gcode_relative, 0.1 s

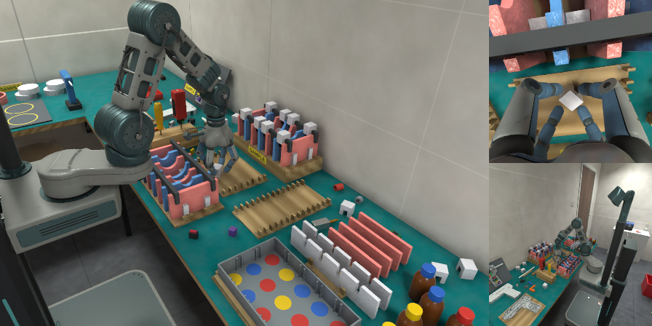R 504 -18 43, 0 0 -100, 80 59 0, 45, tips 0 -31 157, 32 0 158, 0 32 158, -32 0 157. Base. Camera -9 -923 699, 48 70 -53, 83 -56 1

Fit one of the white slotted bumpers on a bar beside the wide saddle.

G91 G1 X0.0 Y0.0 Z0.0 A0.0 B0.0 C0.0 S33.8
